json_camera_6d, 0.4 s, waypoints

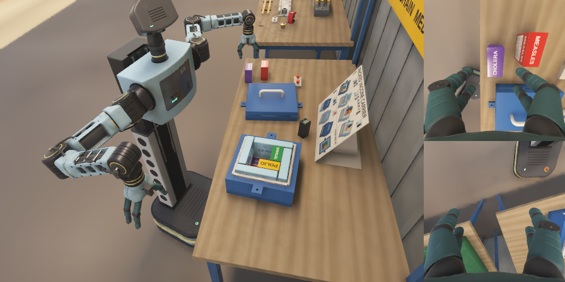R -202 201 866, 10 71 70, 51 -64 58, 112, tips 19 -66 131, 19 66 131, -19 66 131, -19 -66 131. L 218 -514 1658, 10 71 70, 98 4 -18, 70, tips 19 43 131, 19 -43 131, -19 -43 131, -19 43 131. Base. Camera 991, -10 -71 -70
{"right": {"position": [-0.202, 0.201, 0.866], "rotation": [-0.857, -0.299, 0.420, 0.507, -0.641, 0.577], "gripper": 0.112, "thumb": [0.019, -0.066, 0.131], "index": [0.019, 0.066, 0.131], "middle": [-0.019, 0.066, 0.131], "ring": [-0.019, -0.066, 0.131]}, "left": {"position": [0.218, -0.514, 1.658], "rotation": [0.152, -0.704, 0.693, 0.984, 0.039, -0.176], "gripper": 0.070, "thumb": [0.019, 0.043, 0.131], "index": [0.019, -0.043, 0.131], "middle": [-0.019, -0.043, 0.131], "ring": [-0.019, 0.043, 0.131]}, "base": [0.000, 0.000, 0.000]}

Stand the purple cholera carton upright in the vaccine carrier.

{"right": {"position": [-0.202, 0.200, 0.866], "rotation": [-0.857, -0.300, 0.420, 0.507, -0.641, 0.576], "gripper": 0.112, "thumb": [0.019, -0.066, 0.131], "index": [0.019, 0.066, 0.131], "middle": [-0.019, 0.066, 0.131], "ring": [-0.019, -0.066, 0.131]}, "left": {"position": [0.220, -0.499, 1.670], "rotation": [0.152, -0.705, 0.693, 0.984, 0.039, -0.176], "gripper": 0.070, "thumb": [0.019, 0.044, 0.131], "index": [0.019, -0.043, 0.131], "middle": [-0.019, -0.044, 0.131], "ring": [-0.019, 0.043, 0.131]}, "base": [0.000, 0.000, 0.000]}
